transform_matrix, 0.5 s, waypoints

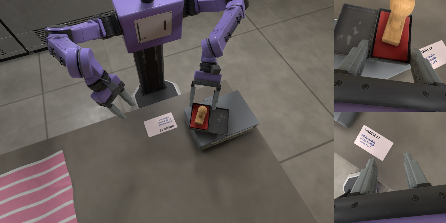R 627 -262 173, 38 33 -86, 66 -75 0, 48. L 678 10 114, 67 -41 -62, -52 -86 1, 75. Camera 977 -234 768, -43 15 -89, 35 93 -2
right matrix: 0.652 0.658 0.377 0.627 0.566 -0.753 0.334 -0.262 0.504 -0.005 -0.864 0.173; gripper: 0.048
left matrix: 0.534 -0.517 0.669 0.678 -0.313 -0.856 -0.411 0.010 0.785 0.010 -0.619 0.114; gripper: 0.075

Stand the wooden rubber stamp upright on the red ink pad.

right matrix: 0.652 0.657 0.377 0.627 0.567 -0.753 0.334 -0.262 0.503 -0.004 -0.864 0.173
left matrix: 0.581 -0.355 0.732 0.681 -0.217 -0.935 -0.281 0.072 0.784 0.005 -0.620 0.095; gripper: 0.065
